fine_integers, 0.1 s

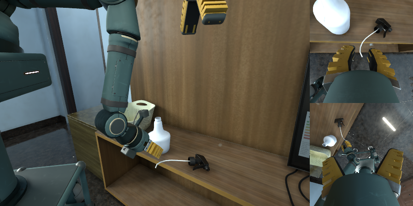R 579 -41 452, 0 0 -100, 0 -100 0, 87. L 483 127 100, 56 39 -73, 60 -80 3, 32. Camera 462 -367 411, 8 96 -28, 99 -10 -6
57867,-4096,45175,31416,2,-1,8700,48335,12742,9952,-25981,-8880,-10428,3165

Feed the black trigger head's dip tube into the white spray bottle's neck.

57871,-4115,45178,31416,1,0,8699,48540,12804,9952,-26106,-8721,-10376,6178
